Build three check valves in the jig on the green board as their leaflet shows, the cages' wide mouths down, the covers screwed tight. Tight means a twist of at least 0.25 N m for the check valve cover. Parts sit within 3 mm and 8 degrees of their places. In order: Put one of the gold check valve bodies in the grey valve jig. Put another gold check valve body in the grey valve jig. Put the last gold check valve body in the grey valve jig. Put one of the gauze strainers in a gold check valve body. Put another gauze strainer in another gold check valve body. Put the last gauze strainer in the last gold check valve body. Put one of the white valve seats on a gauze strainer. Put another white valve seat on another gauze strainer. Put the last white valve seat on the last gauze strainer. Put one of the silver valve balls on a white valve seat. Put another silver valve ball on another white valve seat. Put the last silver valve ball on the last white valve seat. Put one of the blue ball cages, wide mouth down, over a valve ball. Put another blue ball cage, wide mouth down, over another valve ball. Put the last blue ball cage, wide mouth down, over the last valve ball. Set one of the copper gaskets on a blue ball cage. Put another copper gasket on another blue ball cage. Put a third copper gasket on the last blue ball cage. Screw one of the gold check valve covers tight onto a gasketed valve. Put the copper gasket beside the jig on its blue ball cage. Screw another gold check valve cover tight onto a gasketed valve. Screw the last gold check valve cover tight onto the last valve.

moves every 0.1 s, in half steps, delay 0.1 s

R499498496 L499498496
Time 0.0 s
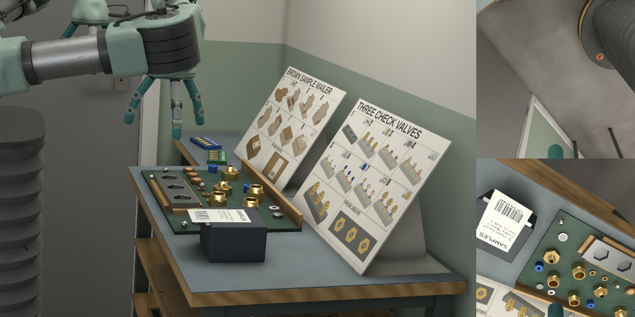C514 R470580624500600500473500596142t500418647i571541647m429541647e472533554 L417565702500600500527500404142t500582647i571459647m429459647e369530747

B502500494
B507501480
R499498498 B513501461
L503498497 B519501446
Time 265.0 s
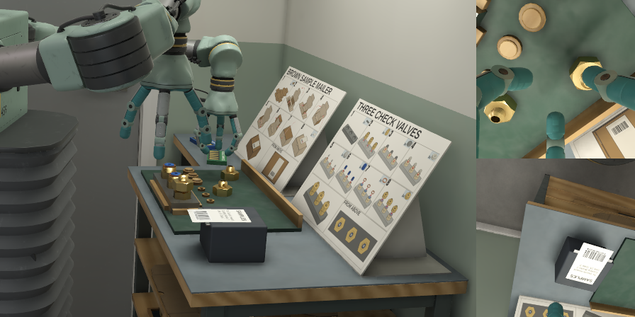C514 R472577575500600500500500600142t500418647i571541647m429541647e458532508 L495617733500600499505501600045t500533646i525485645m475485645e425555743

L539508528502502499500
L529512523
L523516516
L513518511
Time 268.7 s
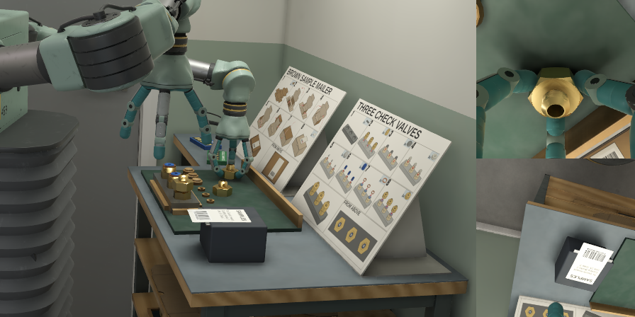C514 R472577576500600500500500600142t500418647i571541647m429541647e458532508 L502631738500600500505500600036t500526646i522487646m477487646e431562738

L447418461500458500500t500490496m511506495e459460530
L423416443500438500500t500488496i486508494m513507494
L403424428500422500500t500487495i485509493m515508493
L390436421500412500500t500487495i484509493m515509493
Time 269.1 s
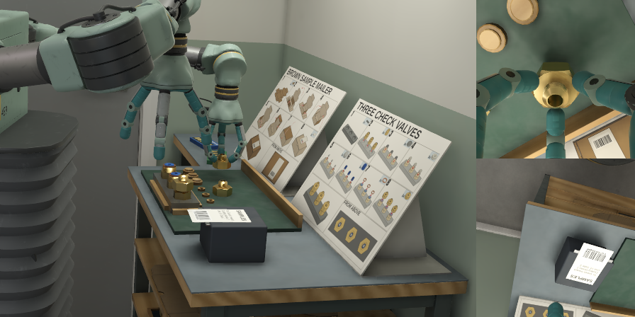C514 R472577575500600500500500600142t500418647i571541647m429541647e457532508 L492620731500600500478500598015t500516643i513493642m487492642e423556744

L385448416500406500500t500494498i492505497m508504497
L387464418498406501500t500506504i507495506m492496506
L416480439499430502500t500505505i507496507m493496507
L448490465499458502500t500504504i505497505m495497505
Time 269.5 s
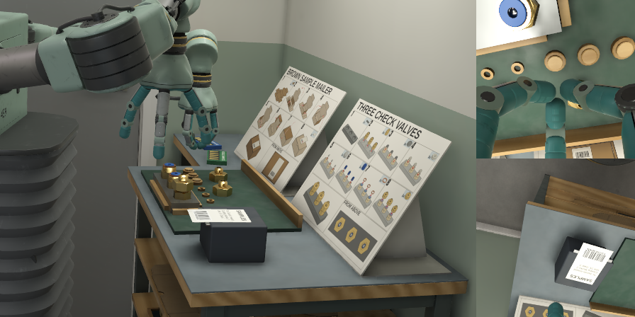C514 R472576575500600500500500600142t500418647i571541647m429541647e457532508 L476613719501600501435500576015t500517645i512493645m487492645e412555749

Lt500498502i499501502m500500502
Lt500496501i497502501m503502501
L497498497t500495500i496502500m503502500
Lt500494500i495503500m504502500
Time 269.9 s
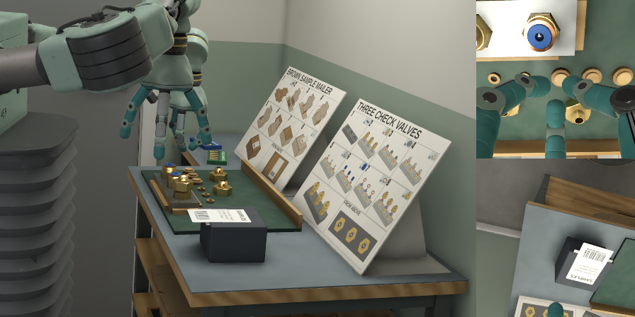C514 R472577576500600500500500600142t500418647i571541647m429541647e457532508 L473613717500600500430500571011t500514647i511494647m487493647e410555749

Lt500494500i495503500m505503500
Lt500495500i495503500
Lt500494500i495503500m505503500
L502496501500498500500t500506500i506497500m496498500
